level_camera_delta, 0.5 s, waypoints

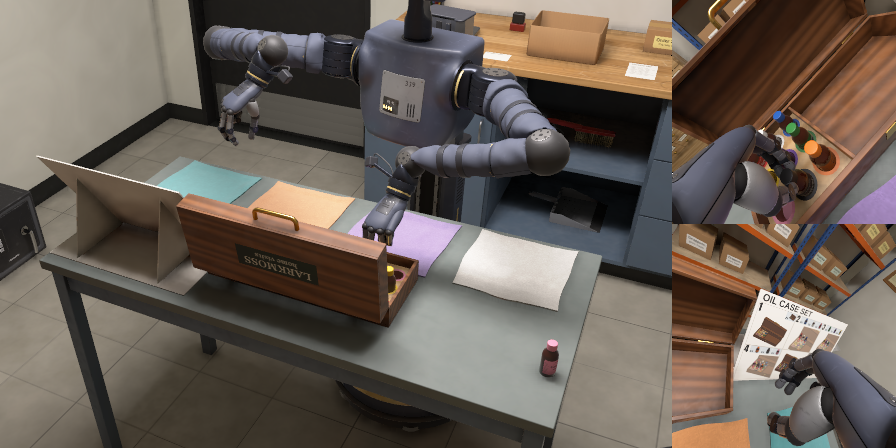R -242 802 1592, 0 100 0, -87 0 -50, 30, tips 15 24 125, 24 70 126, 6 70 126, -10 40 66, -22 39 59. L 81 991 1372, -1 100 0, 65 1 76, 12, tips 15 -32 124, 24 -59 126, 6 -58 125, -10 -43 56, -22 -42 50. Base. Camera 1885, -1 56 83, 100 1 0

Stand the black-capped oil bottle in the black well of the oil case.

R500500500500500500501t500500500r500500500l500500500 L500500500500500500507t500504500i500496500m500496500r499500500l500500500
